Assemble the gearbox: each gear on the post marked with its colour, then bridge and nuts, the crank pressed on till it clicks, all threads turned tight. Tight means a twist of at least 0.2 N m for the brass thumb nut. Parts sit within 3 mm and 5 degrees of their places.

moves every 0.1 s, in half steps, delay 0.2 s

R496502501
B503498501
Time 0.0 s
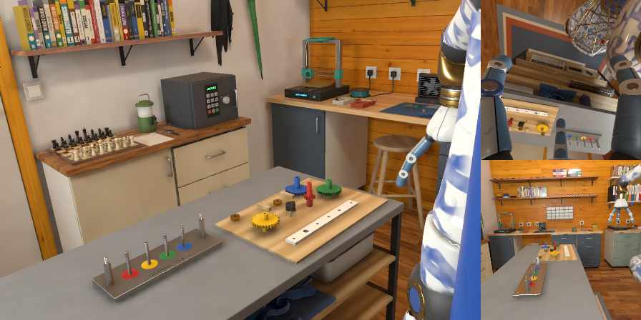C519 R587574418500600500411500454142t500418647i571541647m429541647e559492348

B511493501
B520487501
B528480500
B535474499
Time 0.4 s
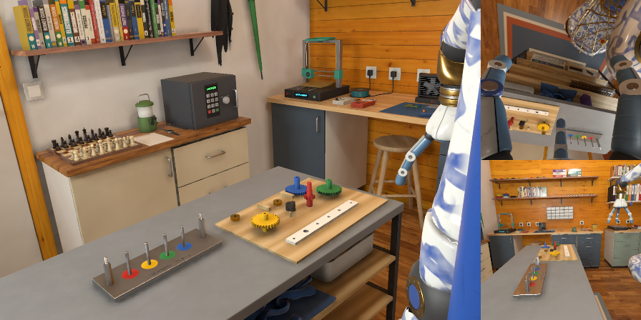C519 R588573421500600500411500454142t500418647i571541647m429541647e559492350

B540470499
B544468499
B546466500
B545467500
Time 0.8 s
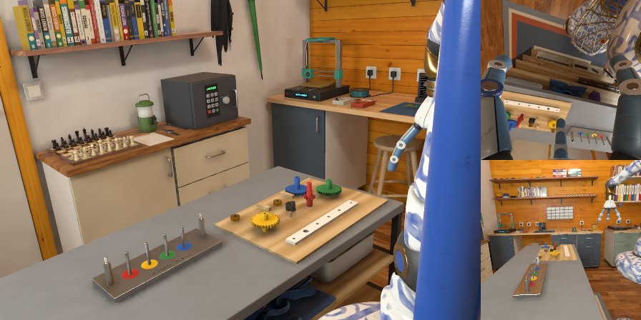C519 R591574441500600500411500454142t500418647i571541647m429541647e562492368

B543469500
B539472499
B532477499
B524482500
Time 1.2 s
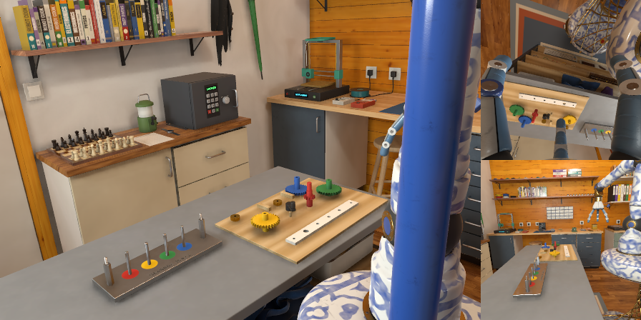C519 R594574464500600500411500454142t500418647i571541647m429541647e565492392

B514489500
hold
hold
R491506511t500501500i499500500m501500500
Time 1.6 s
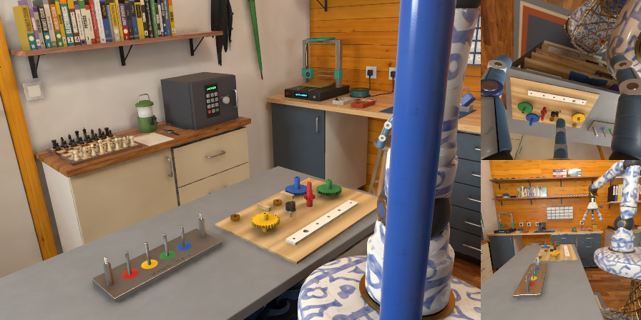C519 R596574475500600499411500455142t500418647i571541647m429541647e568492405

R483512526t500507500i494497500m506497500
R475514540500502500500t500512500i490494500m510494500
R469516548t500511500i491494500m509494500
R463520556500502500500t500509499i491495499m509495499
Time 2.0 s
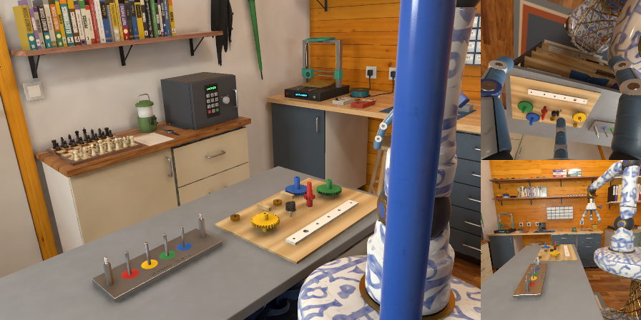C519 R594575478500600499411500455139t500423647i567539647m433539647e567492407

R460520559500502500500t500506500i491495500m509495500
R460520559500502500500t500505500i490495500m510495500
R461522561t500505500i490494500m510494500
R461522561503504501500t500507500i490494500m510494500
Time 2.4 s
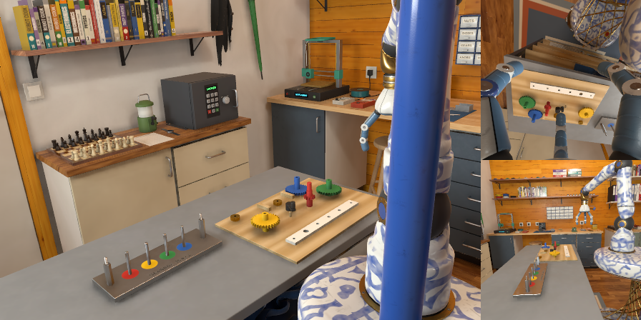C519 R586578490500600499410500456112t500435647i555532647m445532647e566493418

R461522561t500508500i490494500m510494500
R460520559500502500500t500508500i490494500m510494500
R461520561500502500500t500508500i490494500m510494500
R459522561t500508500i490494500m510494500
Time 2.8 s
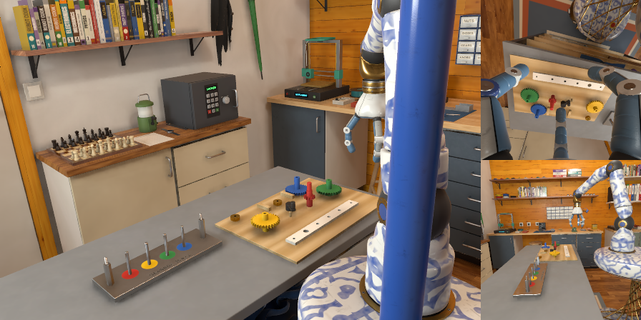C519 R577583502500600499409500458088t500443647i543525647m457525647e564495430

R459522561502502499500t500508500i489494500m511494500
R461522561502504499500t500511500i489494500m511494500
R461522561t500512500i489494500m511494500
R460522559501502502500t500512500i494496500m506496500
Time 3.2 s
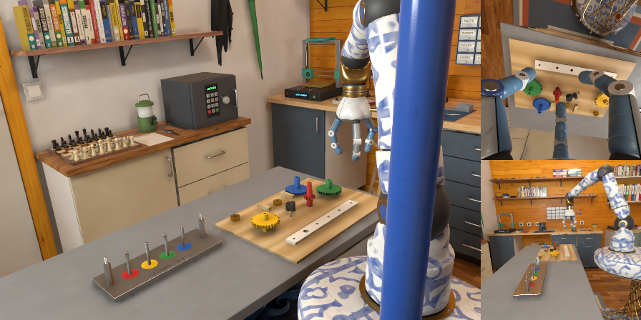C519 R569587515501600499409500459063t500453647i531518647m469518647e560499442

R459520561t500512500i495497500m505497500
R461520561502502499500t500512500i496498500m504498500
R461522561502502499500t500503499i495497498m505497498
R461524561503502501500t500510496i485491493m515491493
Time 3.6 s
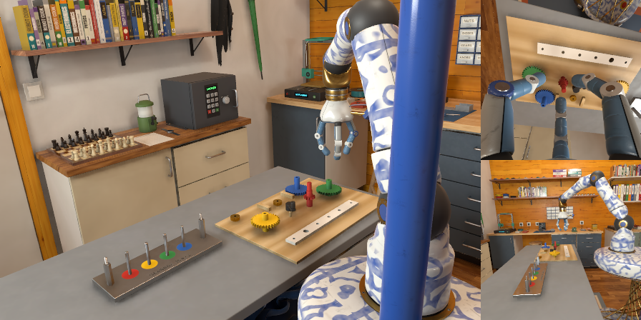C519 R560591528500600499408500461039t500469647i522513647m478513647e557505454

R460524559501502502500t500505500i500499500m500499500
R462524558500504500500t500507499i494497498m506497498
R462524558t500497502i507504503m493504503
R463526556503502501500t500499501
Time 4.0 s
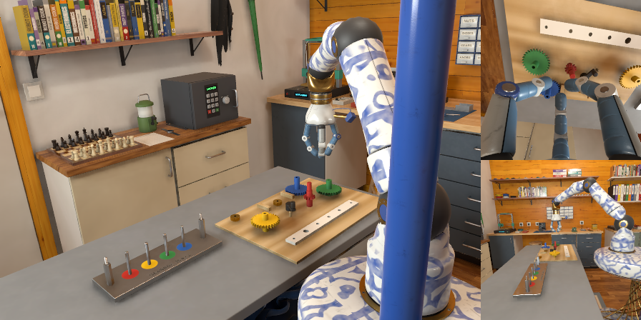C519 R552595540500600499407500463021t500478645i515508644m485508644e553514465

R465530555503502501500
R467532555
R468534552502502499500
R472538549
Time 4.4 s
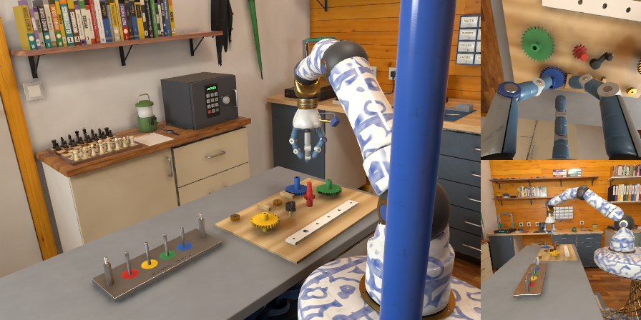C519 R544601551500600499407500464029t500477646i519511646m481511646e550525475

R475542546
R479546538
R483548533
R488542523
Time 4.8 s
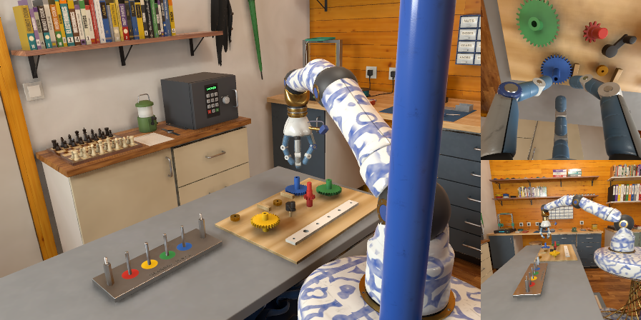C519 R539609560501600499406501465030t500477646i520511646m480511646e547539483

R494534514501502502500
R497518511
R499508511
hold
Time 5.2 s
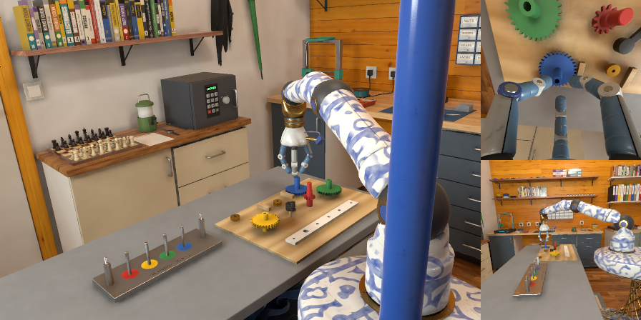C519 R537617562500600500406500466030t500477646i520511646m480511646e547547486

hold
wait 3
R497504511
hold
R497504511
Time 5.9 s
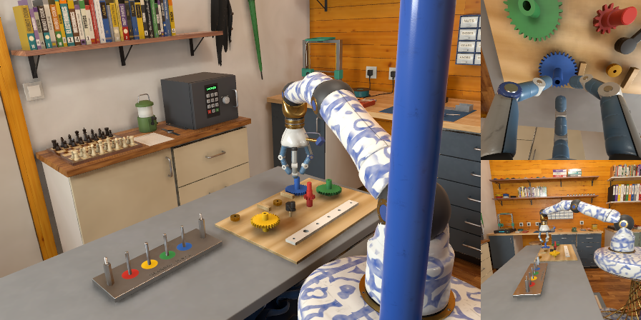C519 R537617562500600500406500466030t500477646i520511646m480511646e547547486

hold
hold
R504516511
R506528513499500498500t500503500i498499500m502499500
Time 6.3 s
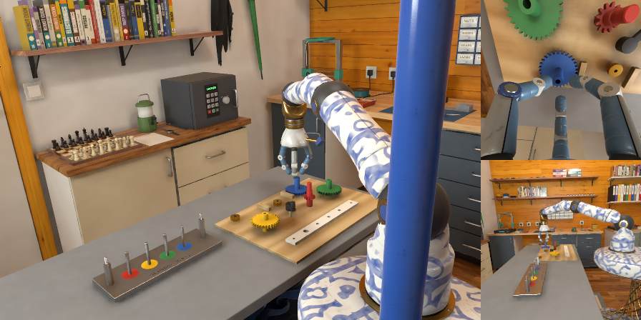C519 R537618563500600500406500466030t500477646i520511646m480511646e547548487

R504532511t500505500i496498500m504498500
R499528509t500505500
R499520509t500505500i496498500m504498500
Rt500505500i496498500m504498500
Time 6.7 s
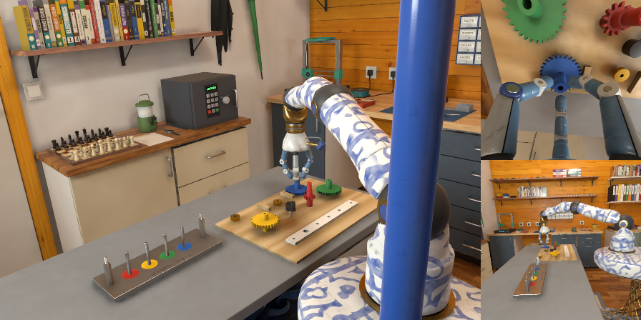C519 R538622563501600500406501466026t500479647i518510646m482510646e547550487

Rt500505500i496498500m504498500
Rt500505500i496498500m504498500
Rt500502499i498498499m502498499
R497502509t500506496i492495495m509495495
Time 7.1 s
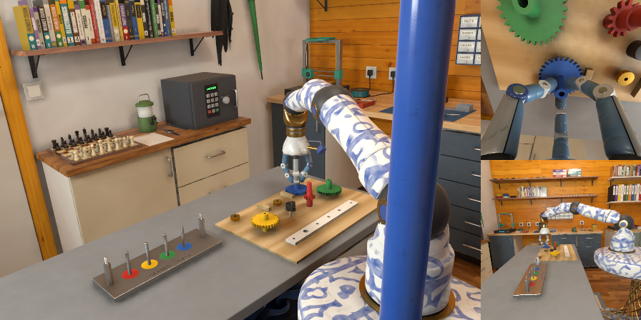C519 R538624563501600500406501466016t500485647i514508647m486508647e547550487

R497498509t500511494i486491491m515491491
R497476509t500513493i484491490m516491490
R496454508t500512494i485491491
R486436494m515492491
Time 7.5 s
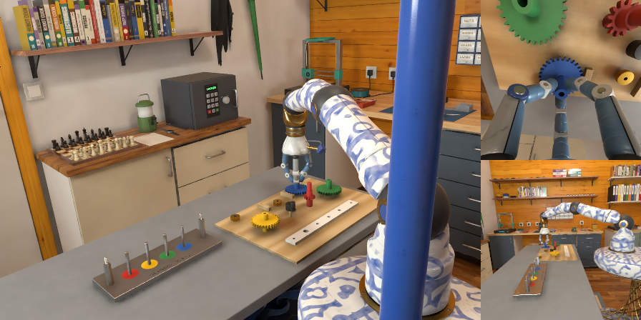C519 R538624563501600500406501466013t500486646i513507646m487507646e547550487

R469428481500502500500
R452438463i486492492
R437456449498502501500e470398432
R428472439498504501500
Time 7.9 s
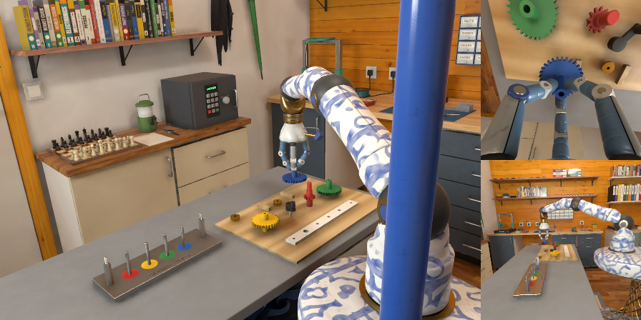C519 R535611560501600501406501466012t500487646i512507646m488507646e546542484

R424484434497504499500
R422492433
R421498431497502499500
R421500429498504501500
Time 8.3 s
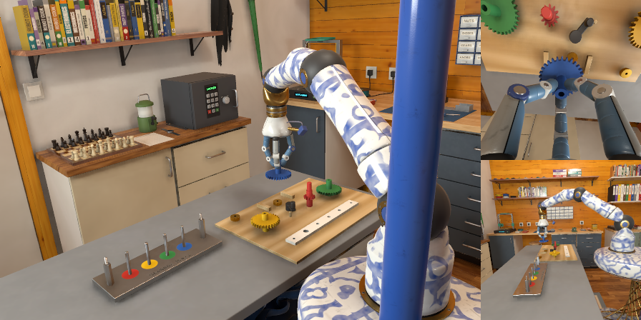C519 R521604546500600500405501468012t500487646i512507646m488507646e538528473

R419500429
R419502429498502501500
R419502429497502499500
R419502429497504499500
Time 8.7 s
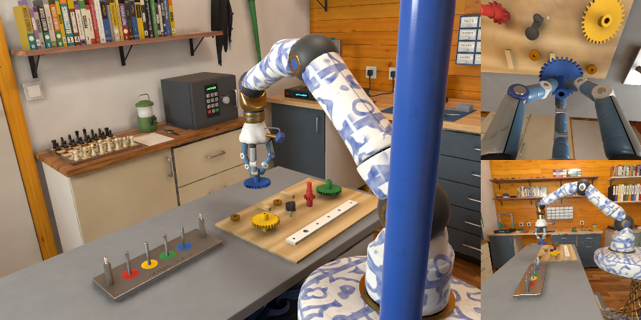C519 R503603530500600500405500470012t500487646i512507646m488507646e531520462

R419502429
R419502429498502501500
R419502429498502501500e482472438
R419502429500502500500
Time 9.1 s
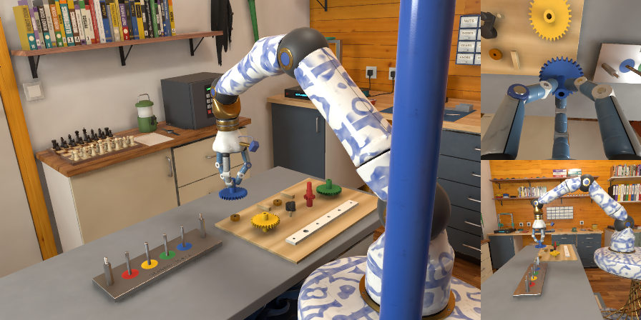C519 R486603514501600500404501472012t500487646i512507646m488507646e525516454

R418502427500504500500
R420502427
R424504432498502501500
R439514448498502501500
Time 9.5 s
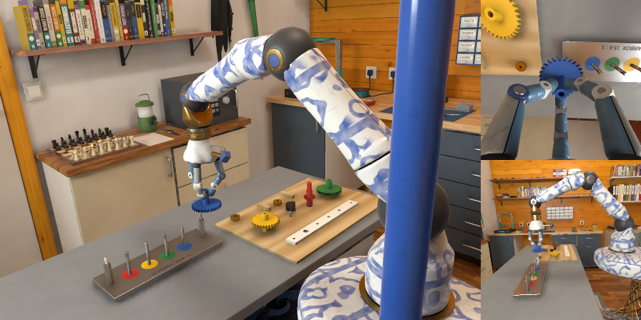C519 R469603498501600500403501475012t500487646i512507646m488507646e518516445

R458526467
R477520486
hold
R498502501
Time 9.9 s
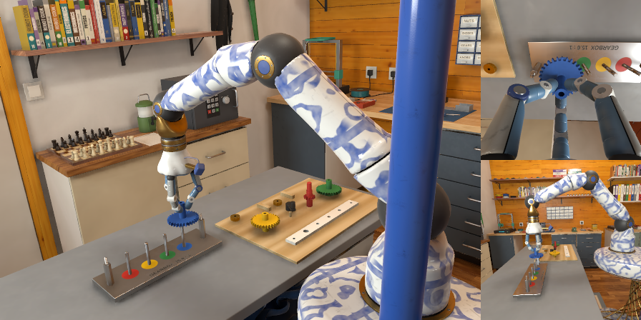C519 R456606486501600500403501476012t500487646i512507646m488507646e512518441

R499502503
hold
R498504507
R501504508502500499500
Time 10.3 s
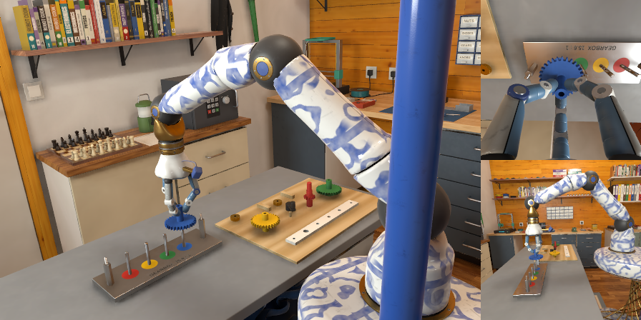C519 R455606485501600499403500476012t500487646i512507646m488507646e512518441

R500508506
R497510503
R497512503
R497512503
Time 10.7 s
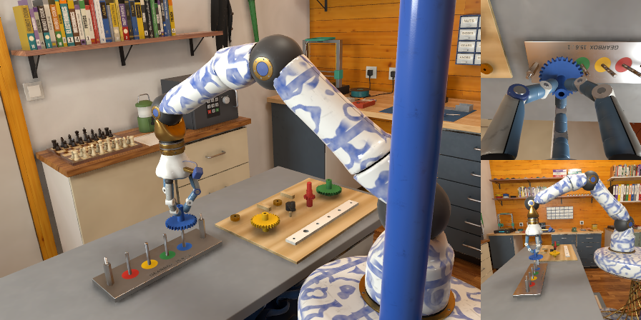C519 R455607486501600500403501476012t500487646i512507646m488507646e512518441

R499512503
R499512503
hold
hold
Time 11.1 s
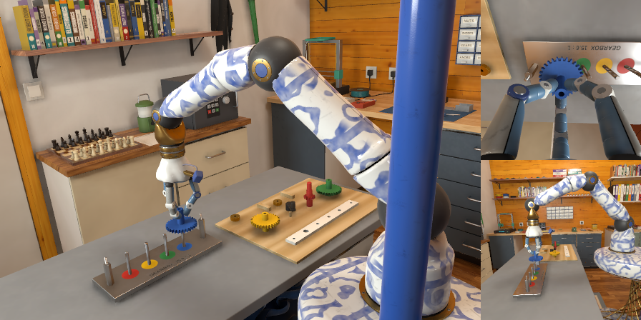C519 R455609486501600500403501476012t500487646i512507646m488507646e511519441

R497502503
hold
hold
hold
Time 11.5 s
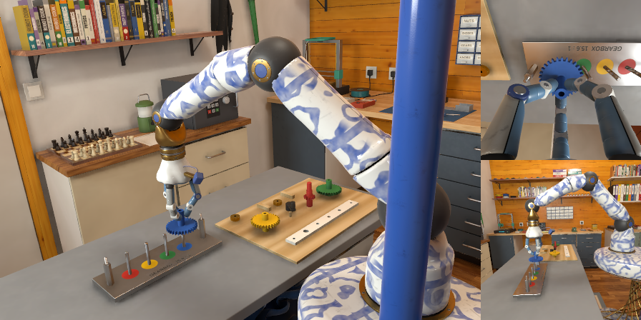C519 R455610486501600500403501476012t500487646i512507646m488507646e511519441

R497502503
hold
hold
R497524503
R497546503
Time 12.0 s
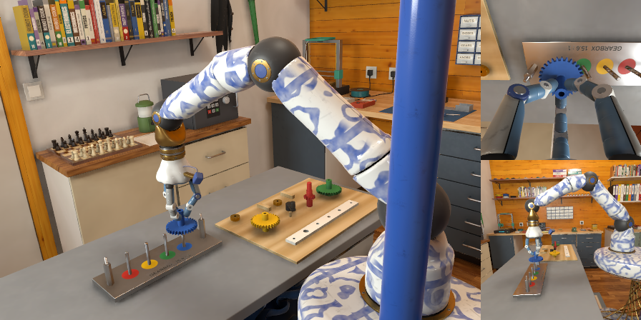C519 R455610486501600500403501476012t500487646i512507646m488507646e511519442

R497554503
R497550503
R497536503
R499524503t500509495i490493494m511493494
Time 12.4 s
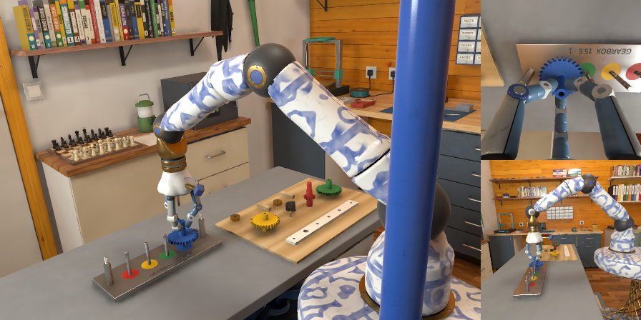C519 R455619486501600500403501476012t500487646i512507646m488507646e509522443

R499512503t500503498i496498498m504498498
R497506503t500499500i500501500m499500500
Rt500499500i501501500m499501500
Rt500498500i502501500m499501500
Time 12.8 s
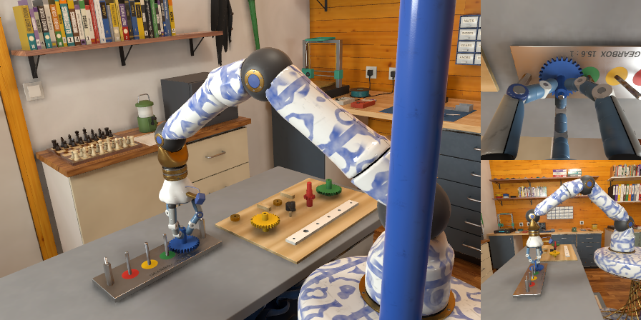C519 R455623486501600500403501476014t500486646i513507646m487507646e508524444

Rt500498500i502501500m498501500
Rt500494500i505503500m495503500
Rt500494500
hold
R499500503
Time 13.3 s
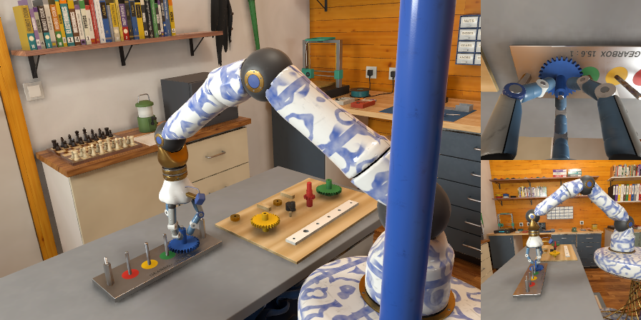C519 R455623486501600500403501476023t500481646i517510646m483510646e508524444

R499480503t500499500
R502458506
R523448520500502500500i501500500
R549454537500504500500
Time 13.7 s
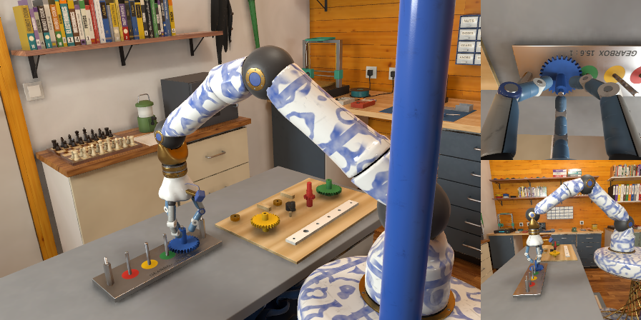C519 R455619486501600500403501476029t500478646i519511646m481511646e509523444

R569472552500506500500
R581490558e548458493
R586500561499504498500
R586502559499506498500
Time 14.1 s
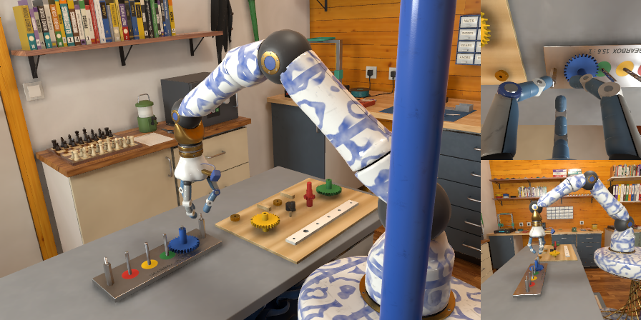C519 R468611494500600501402500479029t500477646i520511646m481511646e516517444

R586504561499506498500
R587502563500504500500
R587502563500504500500
R586502561499504498500
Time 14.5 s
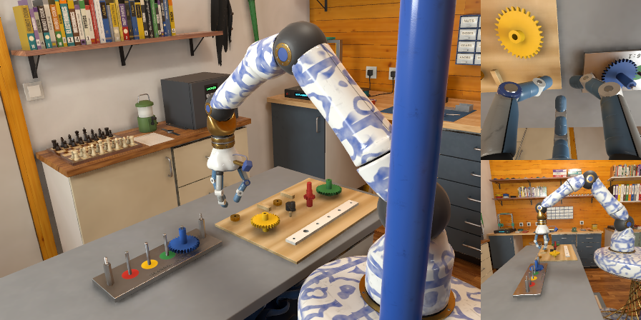C519 R487611506500600500402500482029t500477646i520511646m481511646e524514448

R589504562499506498500
R589502562
R589502562502504499500
R587502563502506499500
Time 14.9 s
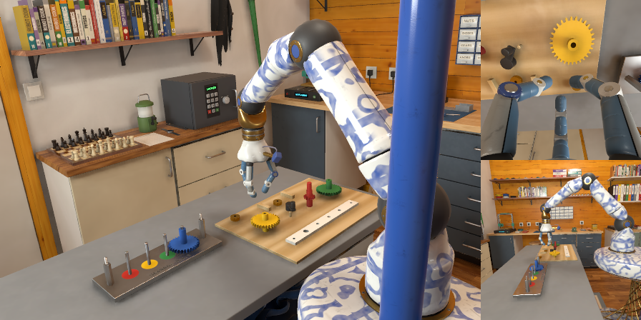C519 R507611518500600500401500486029t500477646i520511646m481511646e531513455

R586502561e536492507
R589504562500504500500e535494510
R587502563500506500500
R587502563
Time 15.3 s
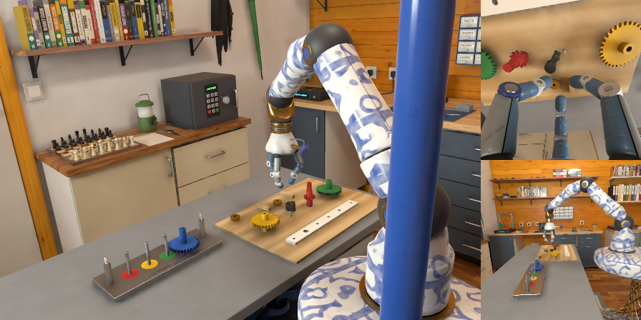C519 R526611531500600500401500488029t500477646i520511646m481511646e538516461

R587504563502504499500
R589504562502506499500
R586508561
R579516557502504499500
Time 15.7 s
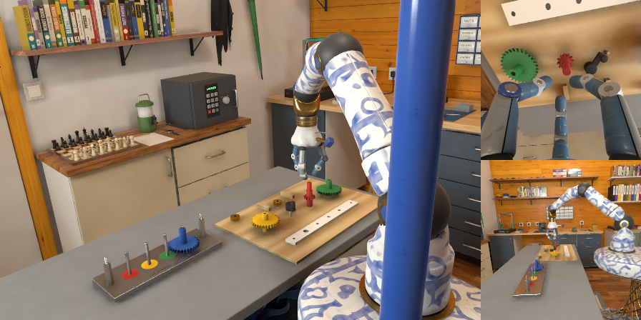C519 R546611543500600500400500492029t500477646i520511646m481511646e546521470

R558528543502504499500
R534536527
R513528515499502498500
hold
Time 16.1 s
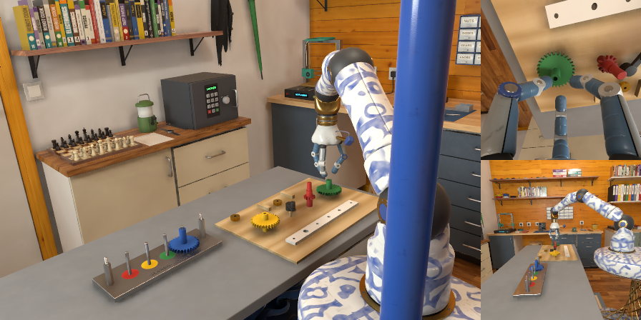C519 R561615553500600500400500495029t500477646i520511646m481511646e554529478

hold
hold
hold
hold
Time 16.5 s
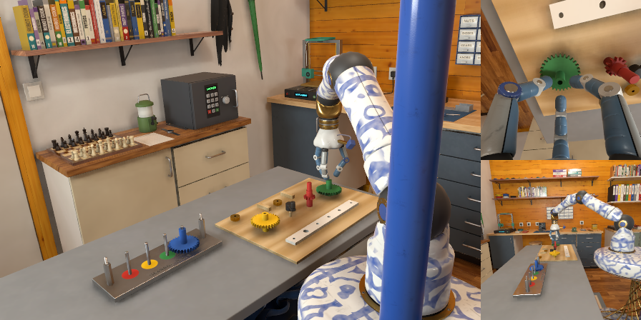C519 R562617553501600500400501496029t500477646i520511646m481511646e555532480

R500502506
R502502508
hold
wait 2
R497516503
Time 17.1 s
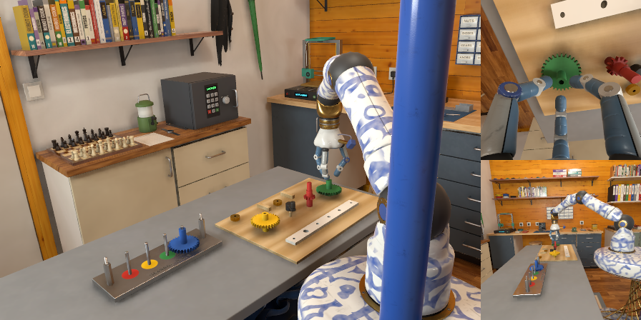C519 R562617554501600500400501496029t500477646i520511646m481511646e555532480

R497530503t500502500i499499500m502499500
R499536504t500504500i497498500m504498500
R499532504
R499518504t500504500i497498500m504498500
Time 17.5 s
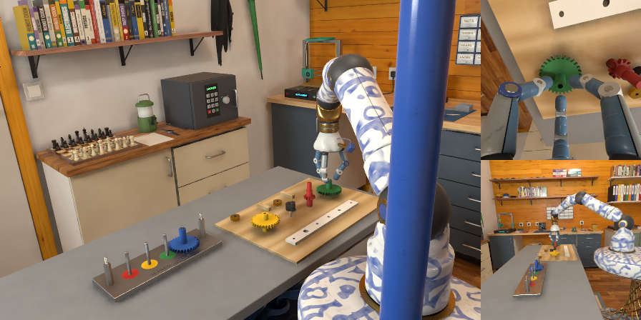C519 R562621553501600500400501496028t500478646i520511646m481511646e555533481

Rt500504500i496498500m504498500
R499502504t500504500m504498500
Rt500504500i496498500m504498500
Rt500499500i496498500m499500500
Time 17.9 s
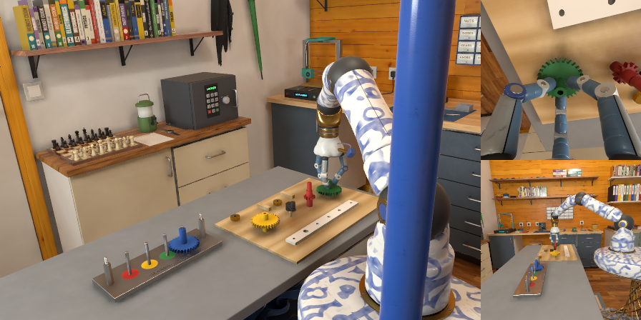C519 R562624553501600500400501496018t500483646i516509646m486508646e555534481

Rt500499500m499500500
R499498504t500505498i495498498m506496497
R500478506t500510496i491495494m512493494
R497454505
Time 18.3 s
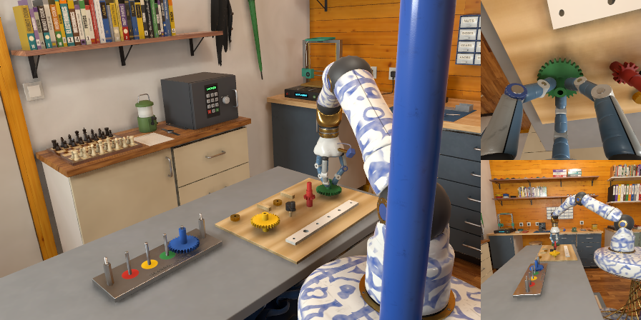C519 R562623553501600500400501496016t500483647i513507647m486508647e555534481

R486434496500502500500i490494494m512493494
R472426486t500508496
R451436472498504501500t500509496m512493493
R431454461498504501500t500510495i488494493m514492492e471430434
